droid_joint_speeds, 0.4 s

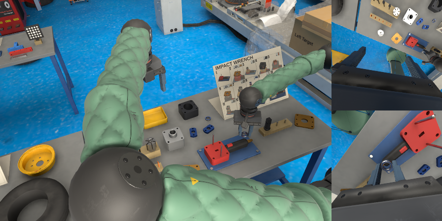R joints 81 31 -89 125 -99 91 -45, 555 13 130, 0 0 -100, 65 76 0, 31. L joints -14 129 27 110 127 -84 32, 638 415 501, 0 0 -100, 0 -100 0, 110. Torso joints 660. Camera 3 675 1035, 66 -33 -67, -52 -85 -9

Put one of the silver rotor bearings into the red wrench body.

[0.06, -0.40, 0.06, -0.37, 0.08, 0.06, 0.03, 0.82, 0.00, 0.00, 0.00, 0.00, 0.00, 0.00, 0.00, 0.00, 0.000]
